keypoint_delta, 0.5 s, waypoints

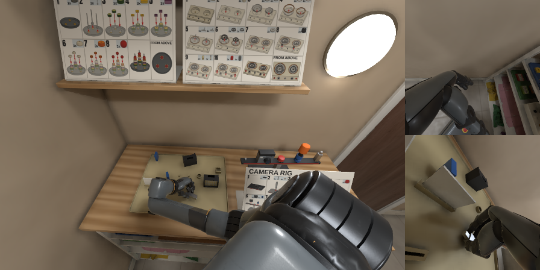R -71 751 388, 39 91 -17, 41 0 91, 14, tips 16 31 123, 25 61 125, 6 62 124, -13 41 60. L -358 930 -128, 41 60 69, 81 -59 3, 96, tips 17 13 122, 29 -106 123, 6 -107 125, -18 -107 121. Base. Head -40 42. Camera 1655, 0 67 74, 100 0 0

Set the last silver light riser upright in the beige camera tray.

R501485499505500512494500487t502507498i500494498m500497499r500501496 L500500500 B500500500
